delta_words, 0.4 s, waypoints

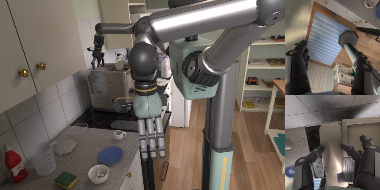R -410 394 1521, -30 95 11, 33 -1 94, 44, tips 0 -32 145, 23 78 145, 0 30 147, -23 78 145. L -7 348 473, 0 100 0, -7 0 100, 126, tips 0 76 145, 23 -74 147, 0 -74 147, -23 -74 147. Base. Camera 790, -3 41 91, 100 9 0

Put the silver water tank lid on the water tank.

R left 1 down 6 away 5 tipright 1 close 15t500518495i500501500m500473491r500500500 L right 0 B500500500
